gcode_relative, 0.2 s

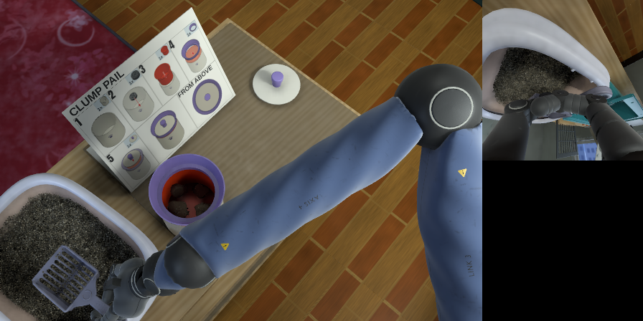R 713 116 180, 33 50 -80, -76 65 9, 0, tips 0 -2 164, 15 -25 119, -15 32 179. Base. Camera 444 -28 1173, 30 -26 -92, -65 -76 0

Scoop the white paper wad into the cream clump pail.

G4 P0
